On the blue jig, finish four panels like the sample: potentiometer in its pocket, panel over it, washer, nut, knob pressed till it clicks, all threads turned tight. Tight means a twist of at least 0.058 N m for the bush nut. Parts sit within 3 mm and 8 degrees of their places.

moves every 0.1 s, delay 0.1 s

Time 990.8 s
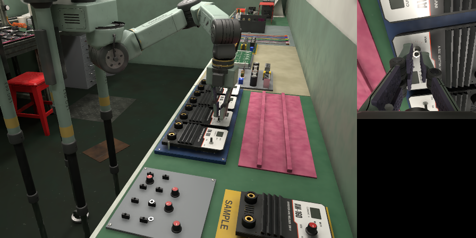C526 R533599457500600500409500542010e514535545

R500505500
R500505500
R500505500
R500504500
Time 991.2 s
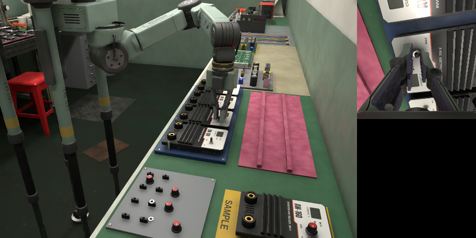C526 R533601457500600500409500542010e514536545

hold
hold
R500500500
hold
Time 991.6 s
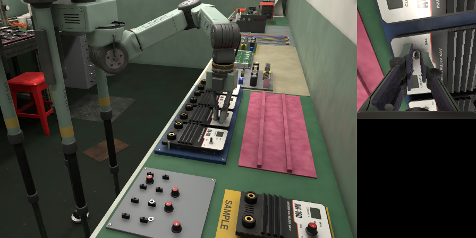C526 R533601457500600500409500542010e514536545

hold
R500500500500500500497
hold
hold
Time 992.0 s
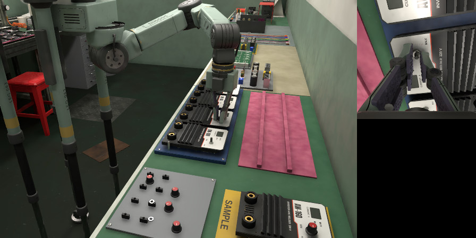C526 R533601457500600500409500542010e514536545

R500500500501500500507
hold
hold
hold
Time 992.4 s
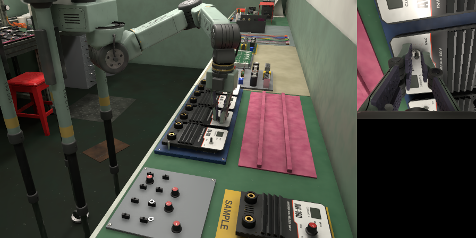C526 R533601457500600501409500542017e514535545

hold
hold
R501500500499500500500
hold
R500501500500500500492
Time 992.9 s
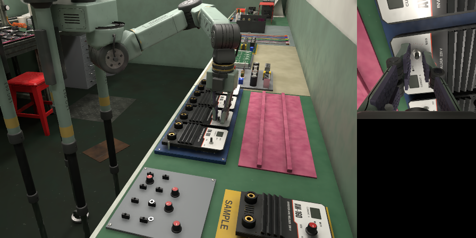C526 R533601457500600500409500542017e514536545

hold
R500500500
hold
R501500500500512500500
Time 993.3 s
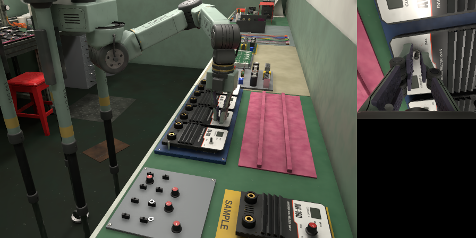C526 R533601457500600500409500542010e514536545

R502500499500535500500
R502500498500552500500
R502500498500558500500
R502501497500559500500
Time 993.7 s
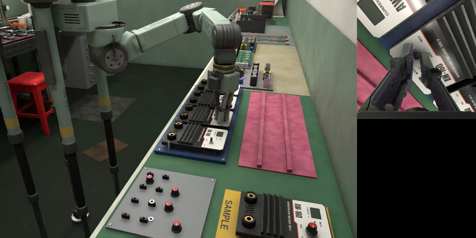C526 R534602456500600500453500588010e516541545

R501501497500558500500e507519497
R501501497500559500500
R500501497500559500500
R499501497500559500500
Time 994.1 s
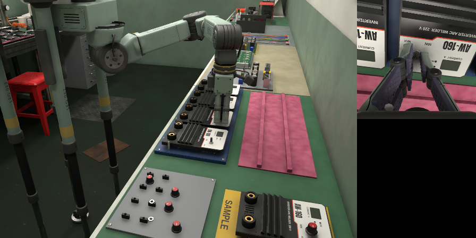C526 R534602455500600500535500594010e519548543

R499502498500558500500
R498502498500558500500
R498502499500559500500
R498502499500560500500e503516499
